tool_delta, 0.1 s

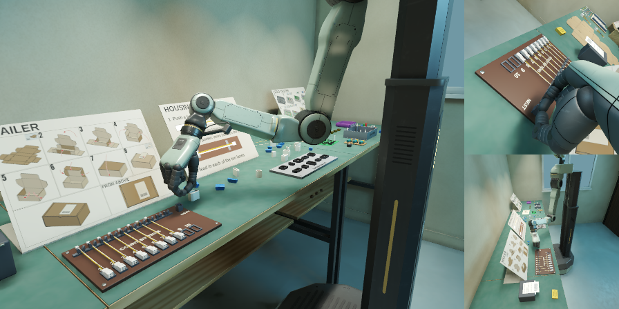R -139 329 789, 1 100 0, -53 1 -85, 0, tips 22 46 129, 25 65 131, 8 53 76, -14 51 67. Base. Camera 1157, 0 26 96, 100 2 0

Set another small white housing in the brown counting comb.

R488512503499499523500t501507497i501494497m500500500r500499500 B500500500
